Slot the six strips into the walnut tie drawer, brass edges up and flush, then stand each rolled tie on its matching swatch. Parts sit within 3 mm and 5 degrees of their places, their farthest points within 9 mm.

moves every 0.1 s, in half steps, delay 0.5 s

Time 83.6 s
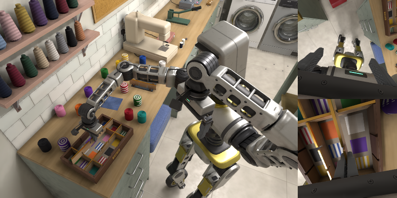C545 R432729405498600497413500549003e473661465 L535627354500600500451500587110e588596312

R504518501
R503522501
R503528501
R503532501
R503538501
R503542501
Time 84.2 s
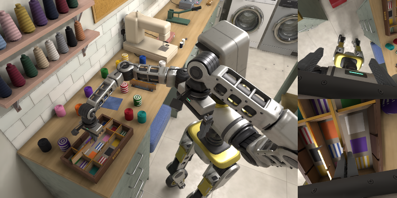C545 R432729405498600498413500549003e473661465 L535627354500600500451500587110e588596312

R503548501
R503552501
R493506498500500500500
hold
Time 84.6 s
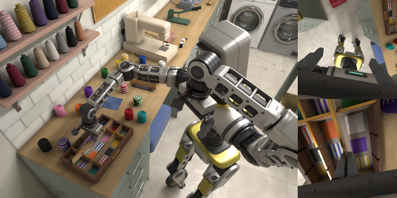C545 R432729405498600498413500549003e472661464 L536627354500600500451500587110e588595312

R495506498
hold
hold
hold
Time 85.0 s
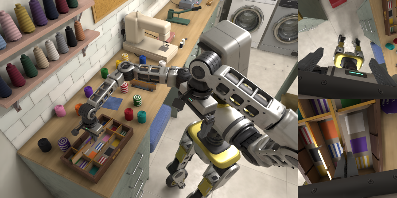C545 R431729405498600498413500549003e473661465 L535627354500600500451500587110e588596312

R498494501503500497500
R496482499505500496500
R493474498507500495500
R493472498506500498500
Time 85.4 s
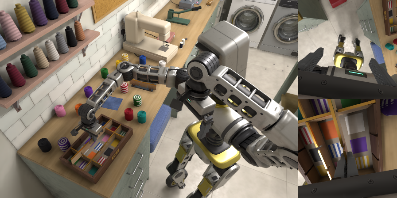C545 R431729405498600498413499549003e472661464 L535627354500600500451500587110e588596312

R497482499
hold
R498500501502498499500
hold
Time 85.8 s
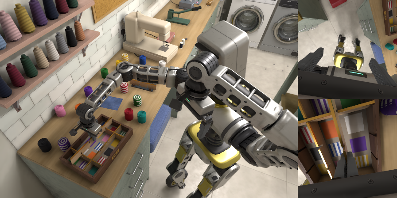C545 R430726405501600500413500549003e472660462 L534627354500600500451500587110e588596312

hold
hold
hold
R500502500
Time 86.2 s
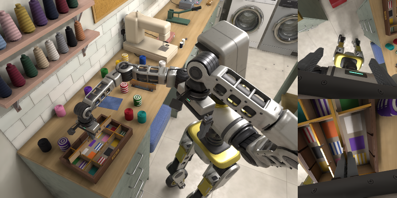C545 R430724405501600502413500549003e472659461 L534627354500600500451500587110e588596312

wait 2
R503502501500500500500
R505502502502500499500
R505500502503500497500
R504498501503500497500
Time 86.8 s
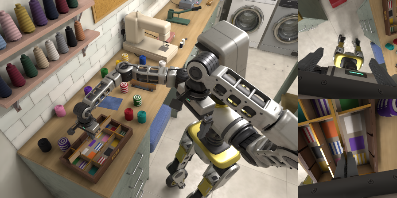C545 R430724405501600502413500548003e472659461 L535627354500600500451500587110e588596312

hold
hold
hold
hold
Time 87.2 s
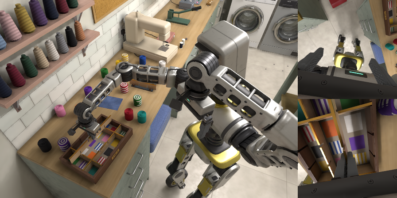C545 R430724405502600503412500548003e472659461 L534627354500600500451500587110e588596312

hold
R502498499
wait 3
R500502500
R500508500
R500512500
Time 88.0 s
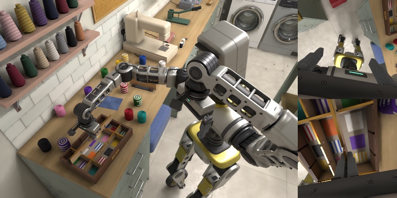C545 R431724405503600504412500548003e472659460 L534627354500600500451500587110e588596312

R498512501
R498512501
R500512500
R500512500
R500514500500500500500
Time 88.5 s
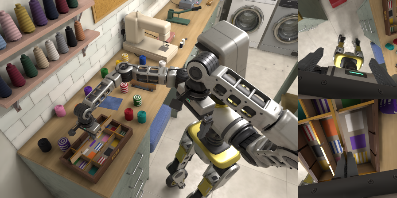C545 R431725405503600504413500548003e471660460 L534627354500600500451500587110e588596312

R500514500
R500514500
R500514500
R500514500
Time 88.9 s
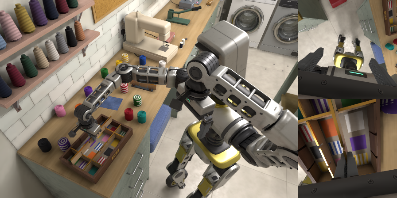C545 R431727405503600505412500548003e471661460 L535627354500600500451500587110e588596312

R500514500
R500514500
R500514500
R500514500
